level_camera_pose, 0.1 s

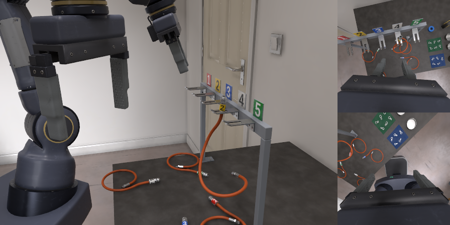R -103 117 344, 0 100 0, -45 0 -89, 110. L 31 112 666, 34 94 2, -7 5 -100, 46. Camera 525, -1 33 94, 100 3 0
R474529336500600500455500411110 L508528417534594502493505400046

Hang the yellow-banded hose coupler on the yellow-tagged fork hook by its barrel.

L515533413545589506506504400042
